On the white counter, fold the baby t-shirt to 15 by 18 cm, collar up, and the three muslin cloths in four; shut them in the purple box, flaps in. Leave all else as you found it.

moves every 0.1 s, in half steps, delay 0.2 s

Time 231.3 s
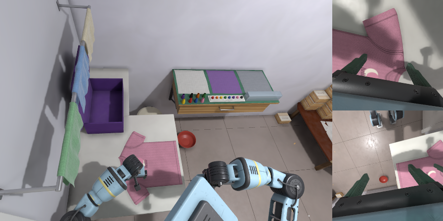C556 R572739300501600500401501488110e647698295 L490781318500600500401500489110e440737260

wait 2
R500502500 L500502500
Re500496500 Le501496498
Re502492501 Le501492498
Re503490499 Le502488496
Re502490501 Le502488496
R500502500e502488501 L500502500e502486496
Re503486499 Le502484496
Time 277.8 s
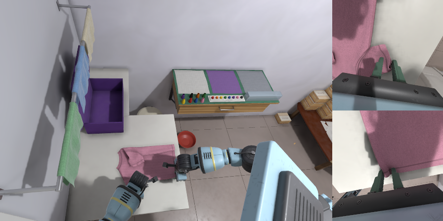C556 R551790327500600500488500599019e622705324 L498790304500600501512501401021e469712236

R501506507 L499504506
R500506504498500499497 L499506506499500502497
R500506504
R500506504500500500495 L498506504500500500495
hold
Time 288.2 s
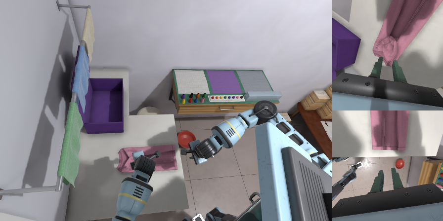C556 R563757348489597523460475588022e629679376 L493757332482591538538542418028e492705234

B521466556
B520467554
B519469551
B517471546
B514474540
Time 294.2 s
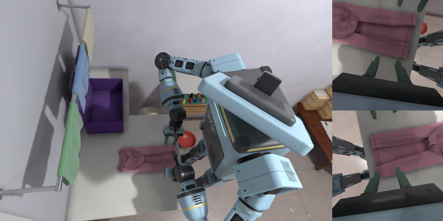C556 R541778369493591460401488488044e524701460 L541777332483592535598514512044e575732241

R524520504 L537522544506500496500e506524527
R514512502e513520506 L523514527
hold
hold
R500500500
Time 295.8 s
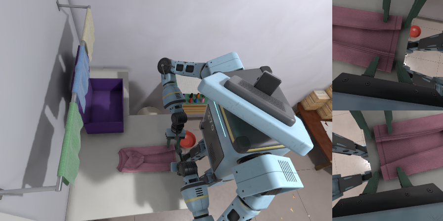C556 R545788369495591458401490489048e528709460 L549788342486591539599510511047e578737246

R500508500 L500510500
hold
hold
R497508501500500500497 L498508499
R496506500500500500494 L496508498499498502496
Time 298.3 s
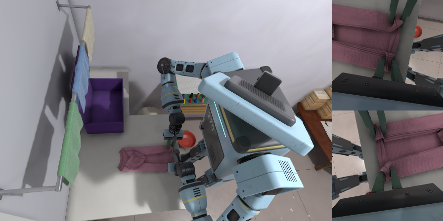C556 R541789368495591458401489488015e527708460 L545789342486591540599511511015e577737247

R495506502502500501492 L494506498
R495506502e495496496 L496506498
hold
R495506502 L494506498
hold
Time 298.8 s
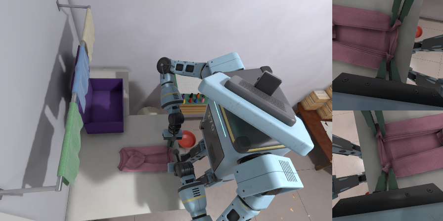C556 R541789368495591458401489488007e526707459 L544789342486591539599511511009e576737247

hold
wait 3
R495494502 L497494497
R494482504 L495482496
R491474501 L490472498
R491468501 L490468498500500500495
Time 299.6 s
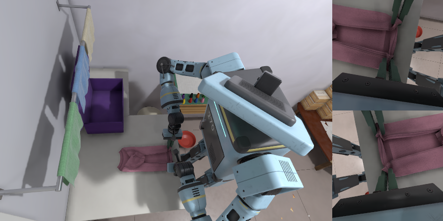C556 R540787368495591459401489488006e526706460 L544787341486591539599510511008e576736246

R487466499 L488468497
R486464498501500498500 L484464497501500498500
R479464498500500496500e485464500 L479462498
R473462497e483458499 L475462498502500496500
R471464496502500496500 L472464499500500496500
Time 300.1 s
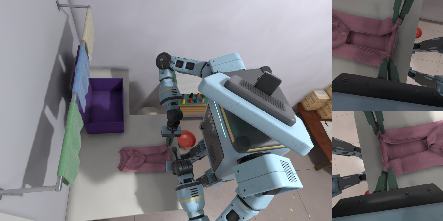C556 R536778368496591459401491488006e523698461 L540778341486591539599510511005e571733246

R471464496502500496500 L470464498500500496500
R469466495500500496500 L469466495501500494500
R467468496501502494500 L467468496
R464470498501502494500 L465470496501500494500
R462472497501500494500 L465472496501500494500
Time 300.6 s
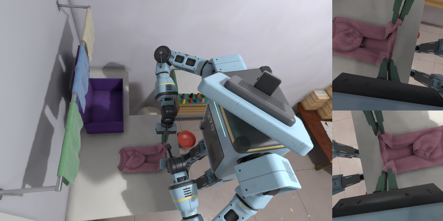C556 R528768367500591459401495488006e520688460 L532768340490591540599506511005e564729246

R462476497501500494500 L462474497501500494500
R461480494501500494500e490468489 L460480496501500494500
R461484494501500494500 L461484494501500492500
R459486495501500494500 L461486494501500492500
R458490497501500492500 L460490496501500492500
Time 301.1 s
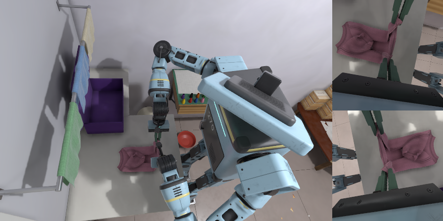C556 R518762366505591459401501488006e518680458 L521762339496591540599499512005e557725248

R458492497501500492500 L459490495501500494500
R459494495501500492500 L459494493501500492500
R459496495501500492500 L459496495501500492500
R459502495501500492500 L459502495501500492500
R458508497501500492500 L459508495501500492500
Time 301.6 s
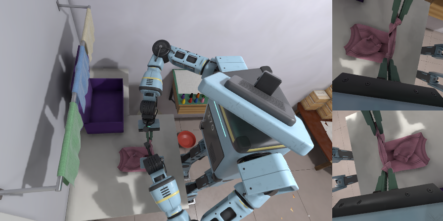C556 R507760365513591460401509488006e516679455 L510760337503591541599492511005e552722251

R458516497501500492500 L459516495499500491500
R458520497501500492500 L459520493499500491500
R459524495501500492500 L459522495502500490500
R460526496501500492500 L461524494502500490500
R462526497501500492500 L463526495501500492500
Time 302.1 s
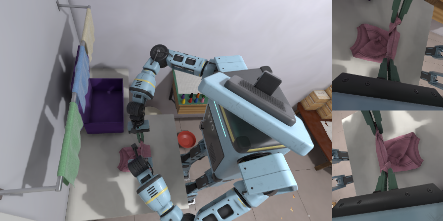C556 R496764363520590461402517488006e513684449 L499764336511590542598483511005e547720257

R464526498501502492500 L465526496499500493500
R467528496501502492500 L466526494499500493500
R467530496501500492500 L467528495501500492500
R467532496501500492500 L469532495501498492500
R468532497502500494500 L469534495501498492500
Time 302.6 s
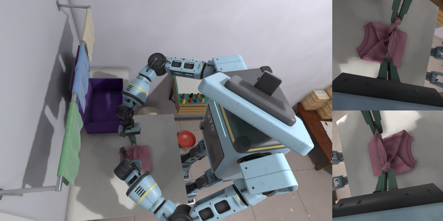C556 R486771362527588462404525489006e512691440 L490771335518588543596475511005e542719265

R470534498502500494500 L471534496501500492500
R475534498501500494500 L475532498499500493500
R483522499 L486522498
R494508499
hold
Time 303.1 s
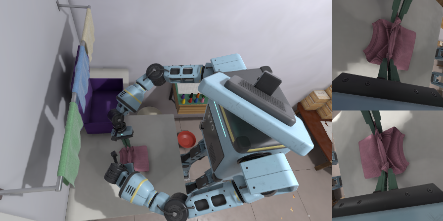C556 R479779361533587463406531489006e511698430 L483779334523587544594469511005e538718275

hold
hold
hold
R500500500500500500511 L500502500500500500512
R500502500500500500528 L500502500500500500529
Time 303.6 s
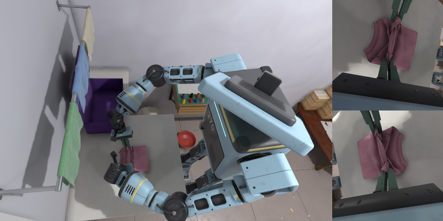C556 R479779361532587463405530489006e511698430 L483779334523587543595469512005e538718275

L500502500501500503500
R500502500501500503500
R498502499500500504500 L496502498498500504500
R494502499499500506500 L492502499498502506500
R489504500499500506500 L489504500499502506500
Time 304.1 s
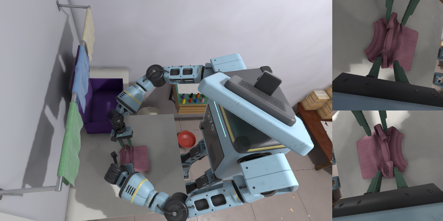C556 R479780361531588463405529489034e511698431 L482780334521588543595471512034e538718275

R485502500499500508500 L487502499501500509500
R483502499498500510500e496492498 L484502497501500509500
R481500498498500510500e496490498 L480502496498500510500
R477500497500500511500e497496497 L477502499498500510500
R473502497499500513500e497500497 L475502498499500513500
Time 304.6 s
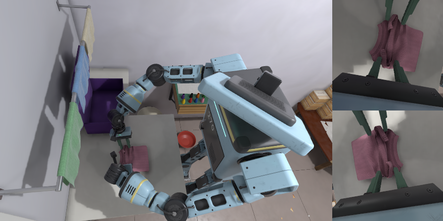C556 R475780361524589462403521489034e511697431 L478780333515589543597479511034e538718275

R471502496498500514500 L471500496499500513500
R469500495498500514500 L469500495498500514500
R471502496498500514500 L470502498498500514500
R473502497498500514500 L473502497498500514500
R475502498499500513500 L475500498499500513500
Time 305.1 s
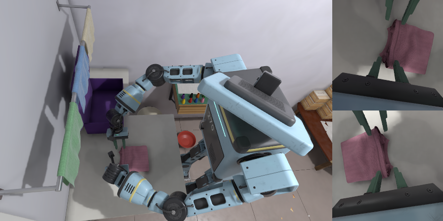C556 R467781360513591460401509488034e510697430 L471781333504591541599491511034e537717276

R479500498499500513500 L477500497499500513500
R486500498499500513500 L481502498499500513500
R491498501500500511503 L487500499499500513500
R494492499499500508500 L492494499497500512500
R498482499499500508503 L495484496498500510500
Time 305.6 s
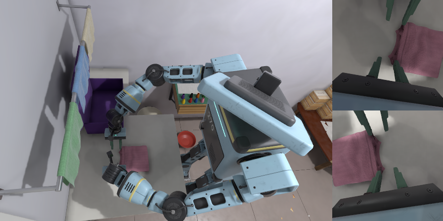C556 R462781360502591459401498488035e510696430 L465781332493591540599503511034e537717275

R500472500499500508500 L496474494500500511500
R500464500499500508500 L497468492500500511500
R503464499499500506500 L499464491499500508500
R502470501500500504506 L500464489499500506500
R504476500 L503468488499498506500
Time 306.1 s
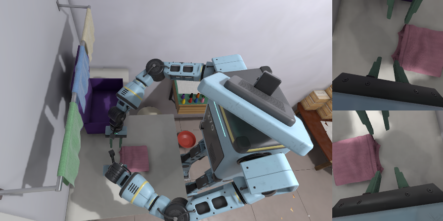C556 R462773359496591459401490489038e510690435 L465774330484591539599512511034e538716268

R509482499501500498503 L506470485498498506500
R513484499503500499500 L513470480497500507500
R520486500504500500503 L517472475495500507500
R529488499506500501500 L525474472496498505500
R533488499506500501504 L529472467494498504500
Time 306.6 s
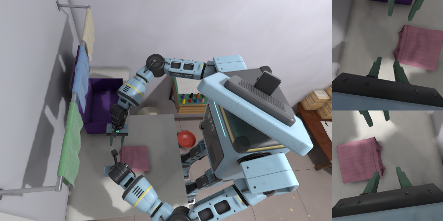C556 R465768359495592460401490488050e510686438 L467766326478591536598519512034e541714259

R538490499508500501500 L536472461491498505500
R544490499508502501503 L542474459491498505500
R549492497509502499500e496468498 L547474457492498503500
R551494498511500500503 L548474453490498502500
R555496498513500501500 L552474451488498502500
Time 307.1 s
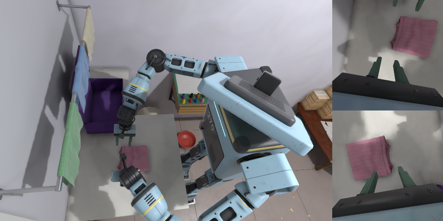C556 R476766359494594467401490489057e509679439 L478758315474592530596524512034e548712246

R553496499511502500500 L551478452490500502500
R536498498 L533486469493500501500
R512500498503500499500 L511496490
hold
hold
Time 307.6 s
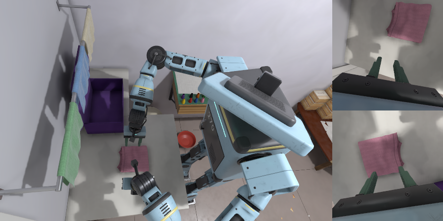C556 R486765359493596474401490489060e509674438 L488754306472593522596527511034e554709236

hold
hold
R503498499
L500500500
R501500498
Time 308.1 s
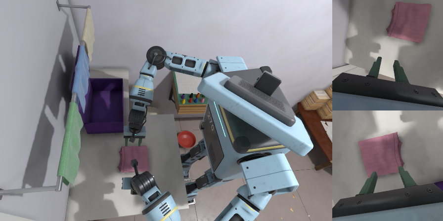C556 R486765359493597475401490489060e508674438 L487754306472593522596526511034e554709236

hold
hold
hold
R518508493505500504500
R536518483510502507500
R542522479512502507500
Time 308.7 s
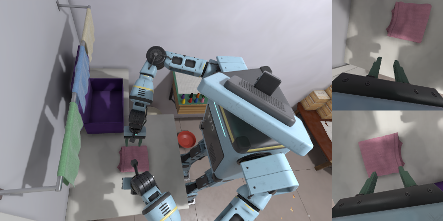C556 R487765359493597475401490489060e508674436 L487754306472593522596526511034e554708236

R541522481512502507497
R536522483510502507497
R532524486510502507500
R529524489510500507500e496508459
R527524488509500504500
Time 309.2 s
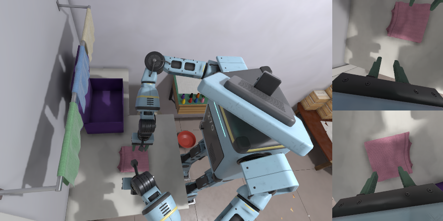C556 R497771354486598485402484489057e506676426 L487754306472593522596526511034e554709236

R522524490507502503500
R516526494506502502500
R511526496507500503500
R511526496507500503500
R509528495506502502500
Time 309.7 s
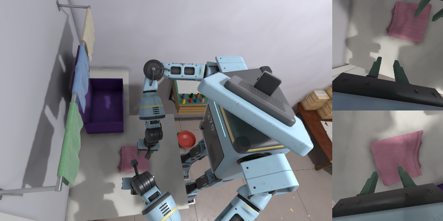C556 R503778351482598493402481489057e506680418 L487754306472593522596526511034e554708236

R508528497504502502500
R506528501504500502500
R503524499
R503520499
R500516500
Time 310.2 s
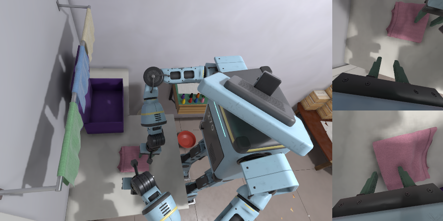C556 R505785350480598497403480488057e507686413 L487754306472593522596526511034e554708236

R500512500
R500510500
hold
R500502500
hold
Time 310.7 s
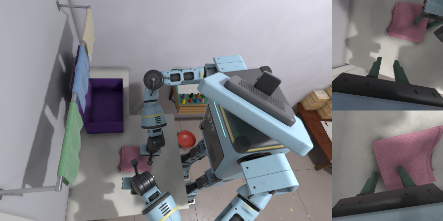C556 R505788350480598497403480488057e507688413 L487754306472593522596526511034e554708236

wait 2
R498502499499500502496
R496504498499500502493
R496504500
R496502500500500500497
R494502499
R494502499500500500496
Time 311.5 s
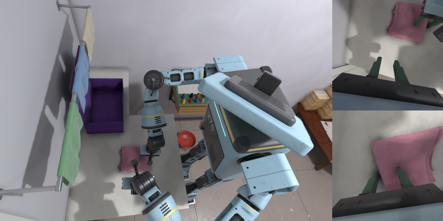C556 R505789350480598497403479488047e507688413 L488754306472593522596526511034e554709236

R492502499
R494502499500500500496
Re499494493
R496500498500500500497
R496500498
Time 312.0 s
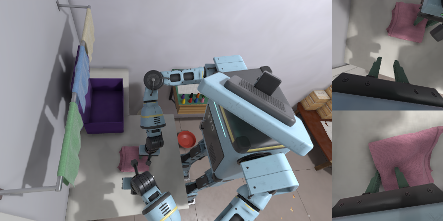C556 R503789350480598497403480488039e507688412 L487754306472593522596526511034e554709236

R496500500500500500496
R496500500
R496502500500500500497
R496502500
R496502500500500500496
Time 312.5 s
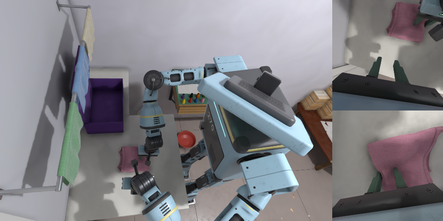C556 R502789350480598497403479488029e507687412 L487754306472593522596526511034e554709236

R496500500
R496500498500500500497
R496500500
R496500500500500500496
R496500500
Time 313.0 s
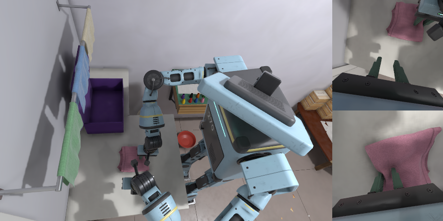C556 R501789350479598497403479488022e507687412 L487754306472593522596526511034e554709236

R496500498500500500491
R496500498
R496500500500500500495
R496500500500500500495
R496500500
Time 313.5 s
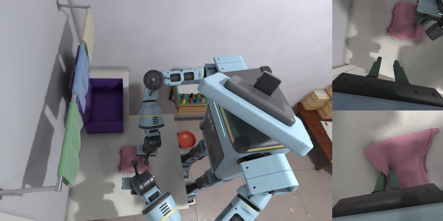C556 R500788350479598497403479488008e507687412 L487754306472593522596526511034e554709236

hold
hold
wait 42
R498490499501500498500
R496478500502500496500
R494472499501500494500
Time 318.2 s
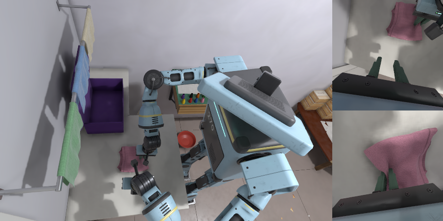C556 R500788350479598497403479488008e507686412 L487754306472593522596526511034e554709236

R496472500501500492500
R495468502501502494500
R495466502501502494500
R495466502501502492500
R495462502500504489500
